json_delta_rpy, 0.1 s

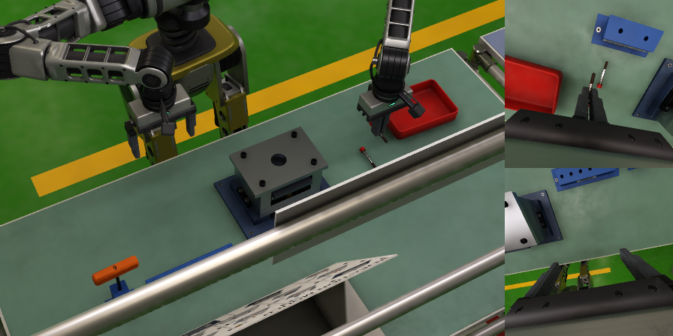R 378 -270 1143, 0 0 -100, -9 -100 0, 110. L 511 206 1004, 0 -1 -100, -9 -100 1, 5. Base. Camera 1295 -699 2374, -49 35 -80, 56 83 2

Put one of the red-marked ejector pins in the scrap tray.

{"left": {"position": {"x": -4.2, "y": 23.1, "z": 0.0}, "grip": 0.00}}
